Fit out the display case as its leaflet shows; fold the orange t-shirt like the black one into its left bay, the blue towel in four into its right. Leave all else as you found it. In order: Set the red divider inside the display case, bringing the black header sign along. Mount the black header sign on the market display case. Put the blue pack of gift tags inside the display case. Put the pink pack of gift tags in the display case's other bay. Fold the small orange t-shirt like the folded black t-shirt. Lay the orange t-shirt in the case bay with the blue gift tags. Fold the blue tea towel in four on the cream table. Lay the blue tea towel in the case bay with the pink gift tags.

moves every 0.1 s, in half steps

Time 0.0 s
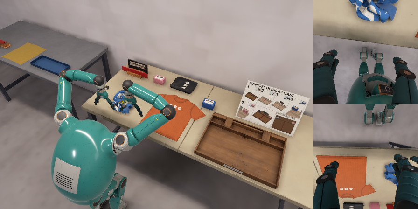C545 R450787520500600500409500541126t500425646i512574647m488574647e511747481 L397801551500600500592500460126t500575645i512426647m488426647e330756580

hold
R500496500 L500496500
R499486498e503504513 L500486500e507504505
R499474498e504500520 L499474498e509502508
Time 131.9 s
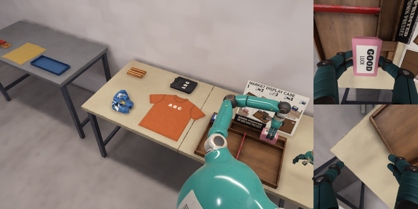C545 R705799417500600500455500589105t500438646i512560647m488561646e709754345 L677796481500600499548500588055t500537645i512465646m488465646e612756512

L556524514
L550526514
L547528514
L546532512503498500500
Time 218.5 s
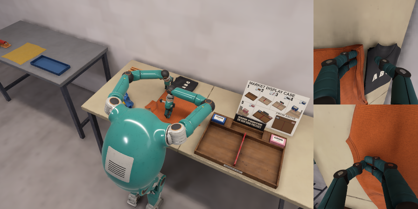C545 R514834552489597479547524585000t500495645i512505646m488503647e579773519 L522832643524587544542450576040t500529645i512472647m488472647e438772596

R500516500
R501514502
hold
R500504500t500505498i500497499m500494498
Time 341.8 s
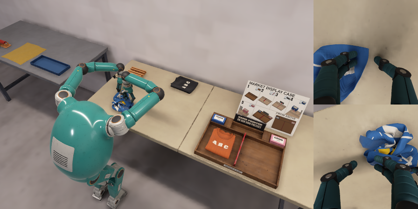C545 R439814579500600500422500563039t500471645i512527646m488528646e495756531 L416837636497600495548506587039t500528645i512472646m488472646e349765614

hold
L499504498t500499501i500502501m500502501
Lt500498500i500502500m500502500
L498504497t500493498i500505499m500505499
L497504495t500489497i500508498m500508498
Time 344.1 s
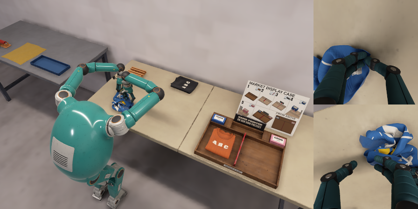C545 R439814579500600500422500563039t500471645i512527646m488528646e495756531 L413838632492599486548516586000t500505642i512494644m488492645e350766614

Lt500497499i500502500m500504499
Lt500496499i500503500m500505499
hold
Li500503499
L500500500t500495498i500503499m500506498
L500492500i500503499
L499480498502500499500
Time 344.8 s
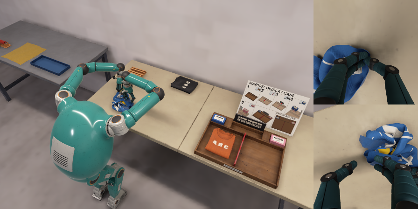C545 R439814579500600500422500563039t500471645i512527646m488528646e495756531 L413836632492599486548516586000t500504643i512496644m488493646e350766614

L499470498503500498500i500503499m500506498
L497464499503500498500t500495498
L496460498505498497500e484472500
L498458497507500496500e480464498
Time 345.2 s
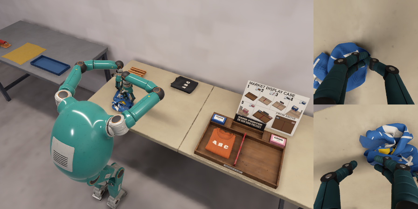C545 R439814579500600500422500563039t500471645i512527646m488528646e495756531 L413828631494599490548511587000t500504643i512497644m488493646e347761614

L498452497509500495500m500507498
L498448497509500495500m500507497
L496444498510500494500t500494497i500504499
L495440496510500494500
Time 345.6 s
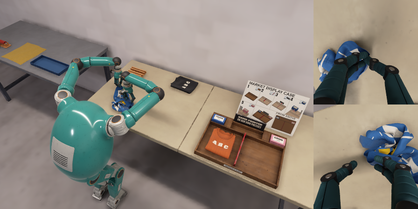C545 R439814579500600500422500563039t500471645i512527646m488528646e495756531 L412817631499600498548503588000t500504643i512497645m488494646e342754613

L495436496510500494500
L495432496510500494500
L497426495510500494500
L495422496509500495500
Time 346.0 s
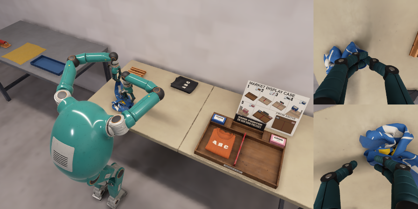C545 R439814579500600500422500563039t500471645i512527646m488528646e495756531 L411801630503600506548493587000t500504643i512497645m488493646e337746612

L495418496509500495500
L495416496510500494500
L495440496507500496500
L497476499
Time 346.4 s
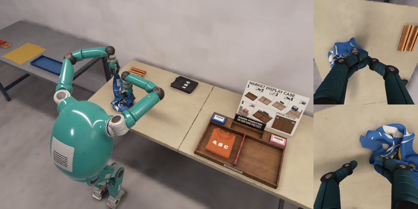C545 R439814579500600500422500563039t500471645i512527646m488528646e495756531 L410787629507599512548487587000t500504643i512497645m488493646e334739610

L500498500
L502500499500500500500
hold
L500500500
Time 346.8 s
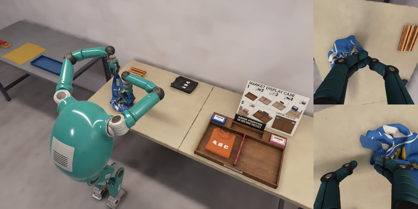C545 R439814579500600500422500563039t500471645i512527646m488528646e495756531 L411787629507599512548487587000t500504643i512497645m488493646e334739610

hold
hold
hold
hold
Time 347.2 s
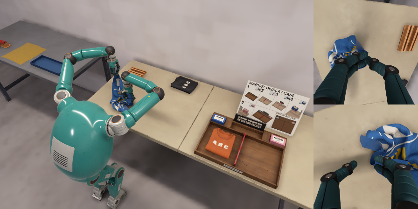C545 R439814579500600500422500563039t500471645i512527646m488528646e495756531 L411787629507599512548487587000t500504643i512497645m488493646e334739610

hold
hold
hold
hold
